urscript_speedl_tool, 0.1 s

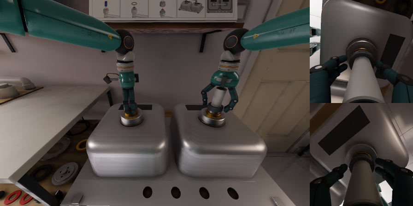R 263 229 383, 1 100 0, 82 -1 -57, 65, tips 0 -42 146, 12 41 147, -12 40 147. L -104 231 385, -1 100 0, -18 0 98, 65, tips 0 41 145, 12 -40 147, -12 -41 147. Base. Head 0 30. Camera 268, 0 50 87, 100 0 0

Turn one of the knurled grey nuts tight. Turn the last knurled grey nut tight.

speedl(in_tool([-0.011, -0.002, -0.008, -0.04, 0.02, -1.76]), a=5) # right
rq_move(122) # right
set_thumb([0.000, 0.000, 0.000]) # right
set_index([0.000, 0.000, 0.000]) # right
set_middle([0.000, 0.000, 0.000]) # right
speedl(in_tool([0.005, -0.001, 0.001, 0.05, 0.03, -2.14]), a=5) # left
rq_move(123) # left
set_thumb([0.000, 0.000, 0.000]) # left
set_index([0.000, 0.000, 0.000]) # left
set_middle([0.000, 0.000, 0.000]) # left
set_base([0.000, 0.000, 0.00])
set_head([0.00, 0.00])
